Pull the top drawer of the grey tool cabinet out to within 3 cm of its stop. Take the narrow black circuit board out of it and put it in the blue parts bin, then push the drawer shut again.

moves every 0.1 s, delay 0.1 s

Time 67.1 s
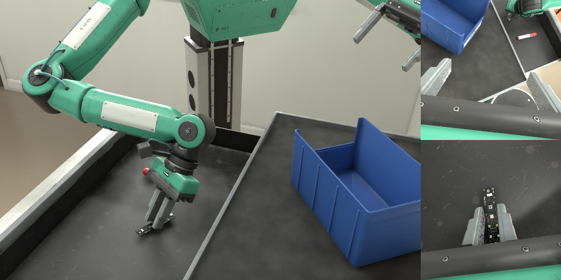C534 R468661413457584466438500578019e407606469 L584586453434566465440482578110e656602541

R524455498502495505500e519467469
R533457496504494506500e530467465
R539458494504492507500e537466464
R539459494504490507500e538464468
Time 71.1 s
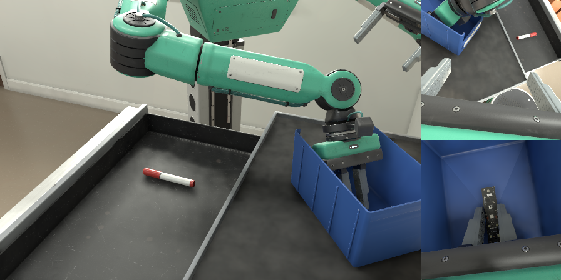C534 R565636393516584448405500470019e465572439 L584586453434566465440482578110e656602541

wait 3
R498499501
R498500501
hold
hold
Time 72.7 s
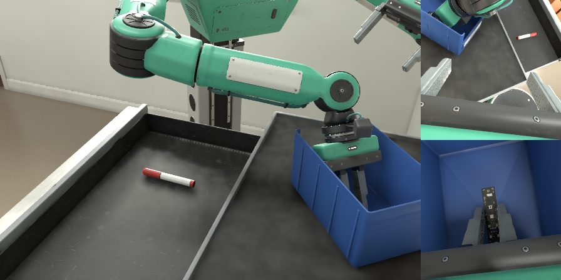C534 R564637393516584448405500470019e465572439 L584586453434566465440482578110e656602541

hold
hold
hold
R499498500500499500517
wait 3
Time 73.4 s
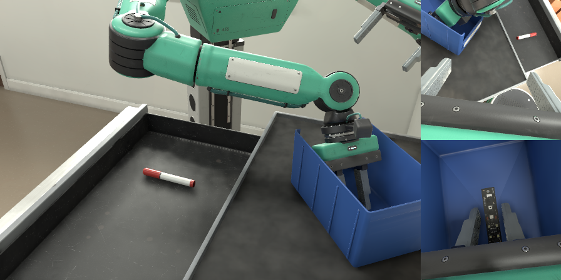C534 R564637393517584449405500469036e464572439 L584586453434566465440482578110e656602541

hold
hold
R499490502
R499479502
R497464502
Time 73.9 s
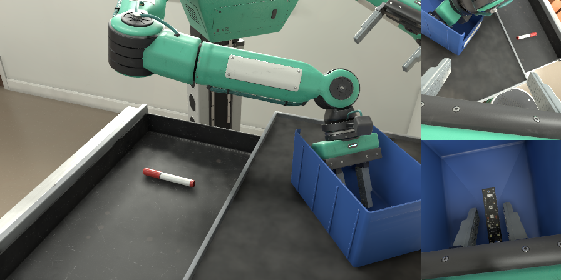C534 R564631393517584449405500469036e464570439 L584586453434566465440482578110e656602541

R495453503
R491446505
R487446507500499500500e487473500 Le499501499
R480448510499496500500
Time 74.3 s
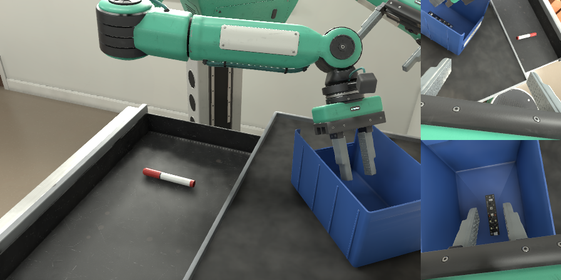C534 R561612395517584449405500468036e459560439 L584586453434566465440482578110e656602541

R473453514499493500500
R463466518499489500500
R456479522499487500500
R451494524499486500500
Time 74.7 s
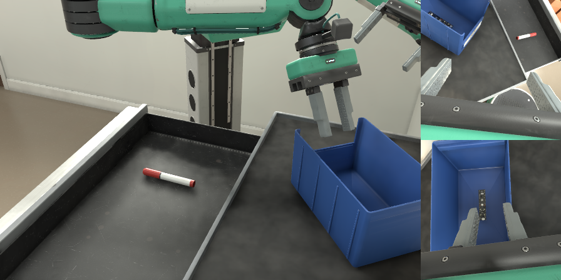C534 R547597402525583450411500455036e440554441 L584586453434566465440482578110e656602541

R450507524498486500496
R451517524499487500500e442509521
R453521524499488500495
R453523523499489501500
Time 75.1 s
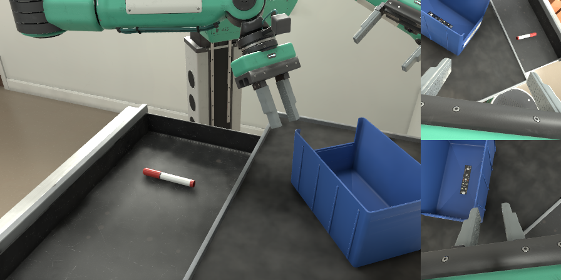C534 R527602412534582454421499439027e415557451 L584586453434566465440482578110e656603541

R453523522499491501496
R452521521499492500500
R451520521500494500495
R451519520500496500500
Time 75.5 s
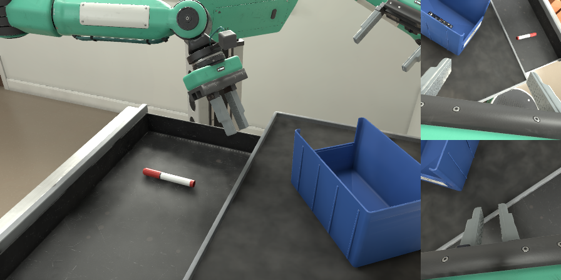C534 R506611421539581457428497430018e394562466 L584586453434566465440482578110e656602540

R451519519500497500496
R450518518500499500500
R449516517500501500496
R448515516500503500500
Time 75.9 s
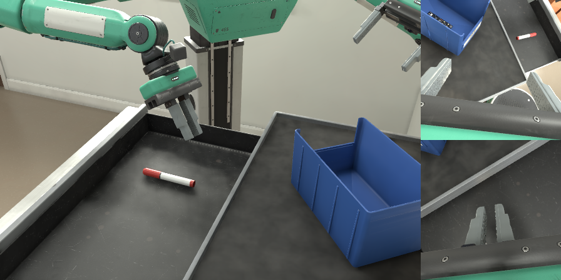C534 R485619428540581457430497429009e377563487 L584586453434566465440482578110e656602540

R448515516500505500500
R447515515500506500500
R446514514500508500491e480494554
R446513513501510499500e484495553
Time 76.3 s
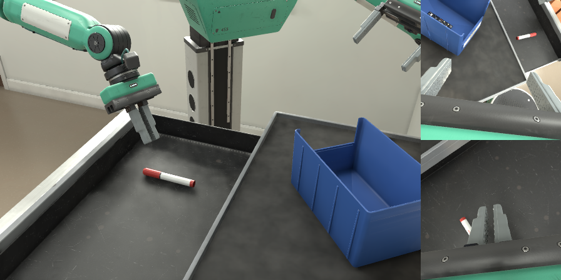C534 R462625435537581454424498435000e367560512 L584586453434566465440482578110e656603540

R447512513501511499500e488495552
R445513512501512500500
R446514512501512500500
R446514512501513500500
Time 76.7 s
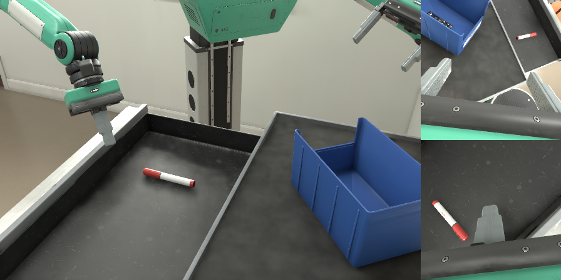C534 R439631440529581449414499449000e363557533 L584586453434566465440482578110e656603540

R446515512501514500500
R446518512501513500500e501494532
R448521511501511500500e501496527
R453525510501508500500e501496517
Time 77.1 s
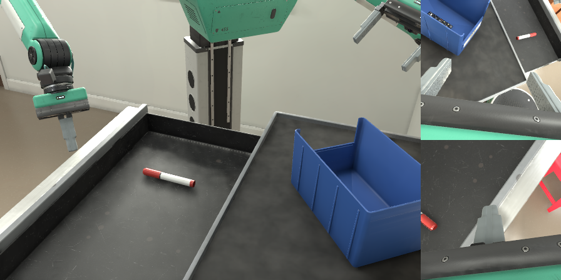C534 R414640445519582446406501467000e364554548 L584586453434566465440482578110e656602540

R461529509500504500500e501497506
R476527505e500502497
R491521502
R499511501
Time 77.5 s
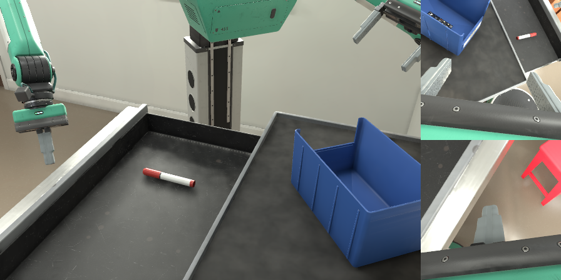C534 R405651447518582445405501469000e364554549 L584586453434566465440482578110e656603540

hold
hold
hold
hold
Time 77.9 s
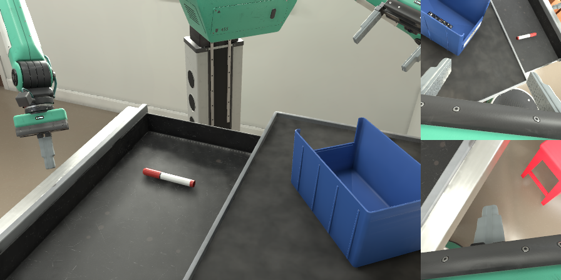C534 R405651447518582445405500469000e364554548 L584586453434566465440482578110e656602540

hold
R502499501
hold
hold
hold
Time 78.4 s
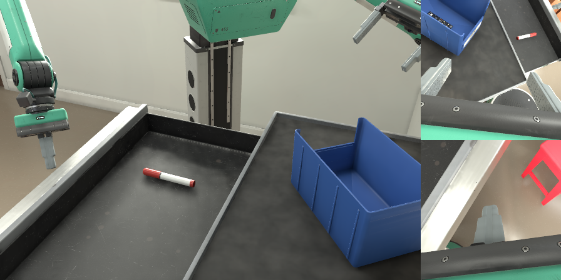C534 R405651447518582445405500469000e364555548 L584586453434566465440482578110e656602540

R504497498
R508496495501501501500
R510496495
R509498497500500500500
R508499499
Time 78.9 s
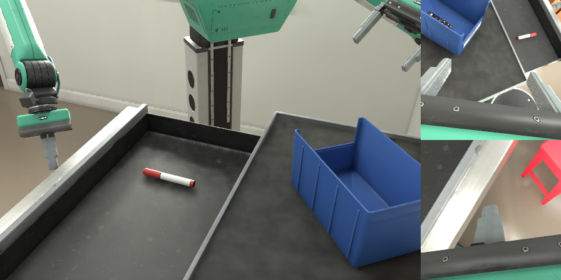C534 R409651445517582446405500470000e363557546 L584586453434566465440482578110e656602540

R508499499
R511499497
R516498495
R523499493
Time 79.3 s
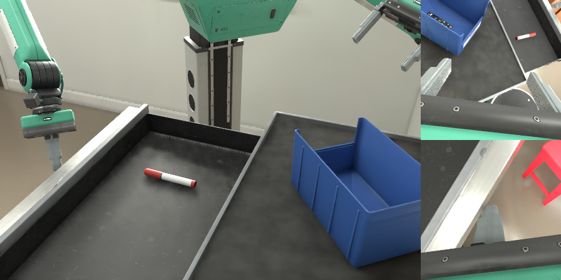C534 R411651444517582446405500470000e363560544 L584586453434566465440482578110e656602540

R529499490
R538499487
R545498484
R550498482
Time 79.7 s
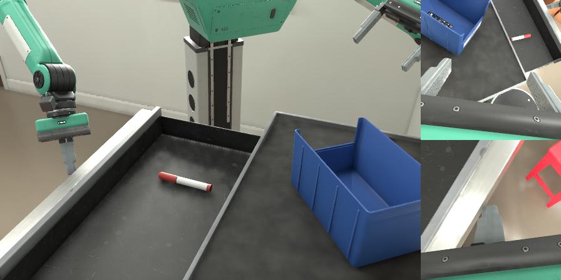C534 R424651439517582446405499470000e363565532 L584586453434566465440482578110e656602540

R550498482
R549498482
R548498483e517493438
R548498484
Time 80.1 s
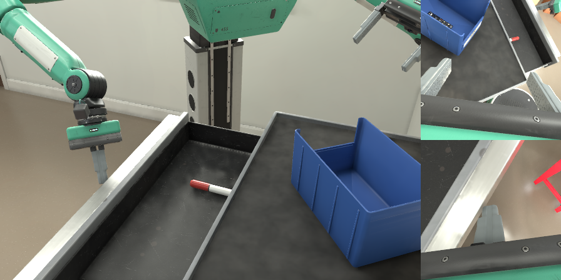C534 R444651430516582446405499470000e368565508 L584586453434566465440482578110e656602540

R549498483
R548498483
R548498483e532500449
R548497483
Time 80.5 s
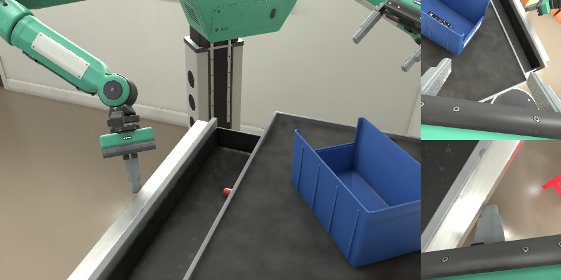C534 R463651422516582445405499470000e380563483 L584586453434566465440482578110e656602540

R547497483
R545497484
R541497485
R534498488
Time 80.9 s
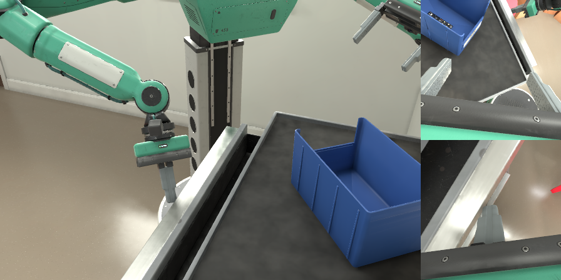C534 R482651415517582446405499470000e394564466 L584586453434566465440482578110e656603540

R527498491
R519498494
R514498496
R511498497
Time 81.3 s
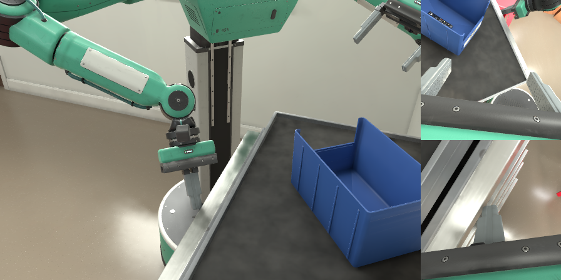C534 R493651411517582445405499470000e402565459 L584586453434566465440482578110e656603540

R508499498
hold
hold
R499499501
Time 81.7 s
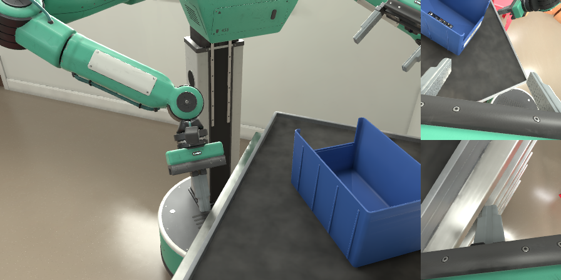C534 R495651409517582445405500470000e403565458 L584586453434566465440482578110e656603540

hold
R500499501
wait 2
R499499502
hold
